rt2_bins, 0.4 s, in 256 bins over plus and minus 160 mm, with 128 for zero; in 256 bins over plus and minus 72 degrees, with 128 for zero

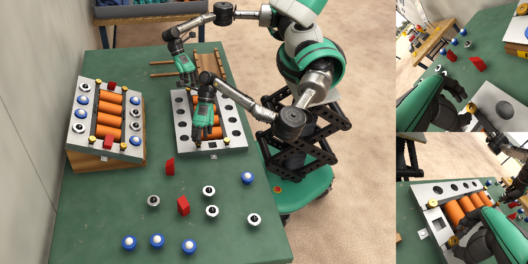R 544 -7 82, 0 0 -100, -51 86 0, 27, tips 15 26 124, 24 68 126, 6 68 125, -10 40 66, -22 39 59. L 542 334 83, 0 0 -100, -31 -95 0, 27, tips 15 -26 125, 23 -68 125, 7 -68 125, -10 -41 65, -22 -39 59. Base. Camera 657 1311 1061, -8 -71 -70, -99 12 0

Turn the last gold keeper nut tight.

0 128 128 127 128 128 129 185 128 128 128 128 128 128 128 128 128 128 128 128 128 128 128 128 128 128 128 128 128 184 128 128 128 128 128 128 128 128 128 128 128 128 128 128 128 128 128 128
